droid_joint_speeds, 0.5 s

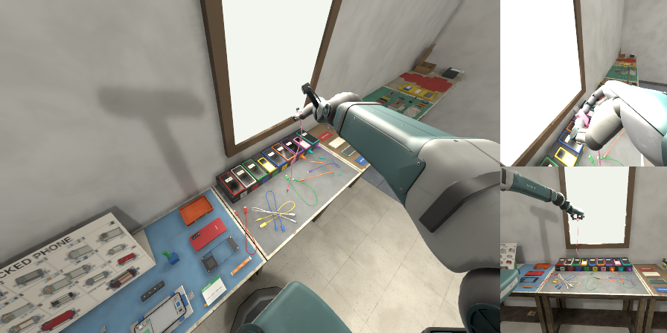R joints -51 14 91 18 58, 445 541 488, -10 70 -71, 99 15 2, 6, tips 19 30 107, 19 56 107, 6 45 62. Torso joints 698. Base. Head 52 50. Camera -13 234 825, 40 51 -77, 79 -62 0

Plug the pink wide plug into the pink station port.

[0.21, 0.23, -0.29, 0.07, 0.00, 1.00, 0.000, 0.000, 0.000, 0.000, 0.000, 0.000, 0.000, 0.000, 0.000, 0.000, 0.000, 0.000, 0.000, 0.00, 0.00]
